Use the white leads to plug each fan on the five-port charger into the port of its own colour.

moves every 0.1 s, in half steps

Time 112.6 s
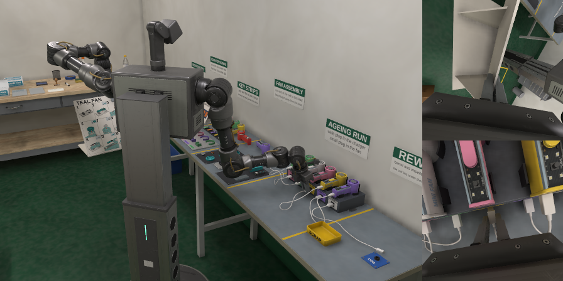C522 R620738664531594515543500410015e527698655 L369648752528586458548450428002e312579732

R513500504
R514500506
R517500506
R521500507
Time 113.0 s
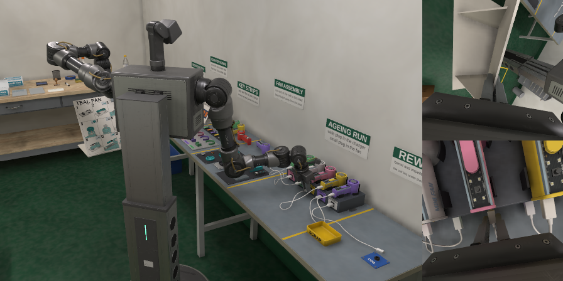C522 R622738665530594515543500410015e529697655 L369648752528586458548450428002e312579732

R521500507
hold
hold
hold
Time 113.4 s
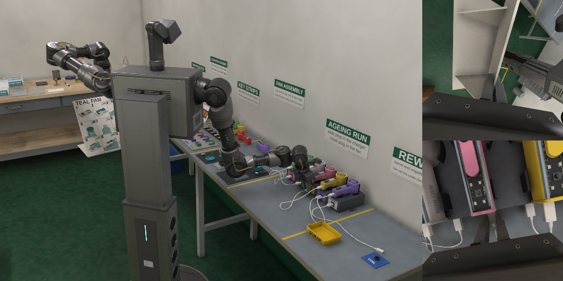C522 R622738665529595515544501410015e531697655 L369648752528586458548450428002e312579732

R511502503
R503502500
R500502497
R497500497
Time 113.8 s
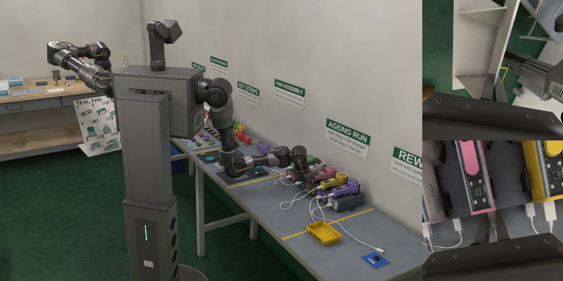C522 R622738665531594515544500410015e529697656 L369648752528587458548450428002e312579732

hold
hold
R496500499500500500513
hold
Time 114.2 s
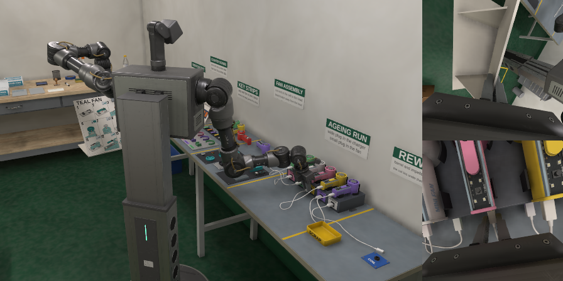C522 R622738665531594515544500410024e528697656 L370648752528587458548450428002e312579732

hold
hold
R496490499500500500497
R487470496
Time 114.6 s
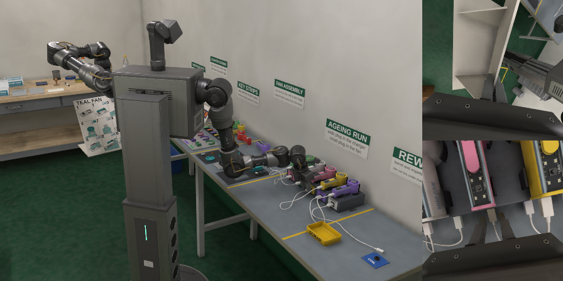C522 R621736665531594515543500410026e528697655 L369648752528587458548450428002e312579732

R482442504501496493500
R481414521503488483500
R481398544504482479500
R478396564504478476500
